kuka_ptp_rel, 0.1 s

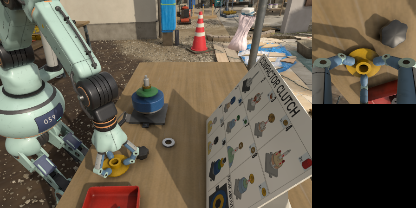R joints 17 40 85 4 45 12, 521 -170 8, 1 0 -100, 85 -53 1, 46, tips 0 -31 132, 27 16 132, -27 16 132. Torso joints 216. Base. Camera 837 -500 480, -38 76 -52, 91 42 -6

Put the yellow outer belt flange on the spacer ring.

GRIP(42.4)
SET_thumb({thumb_x 0.0, thumb_y 6.2, thumb_z 1.1})
SET_index({index_x -4.2, index_y -2.9, index_z 0.2})
SET_middle({middle_x 4.2, middle_y -3.2, middle_z 0.9})
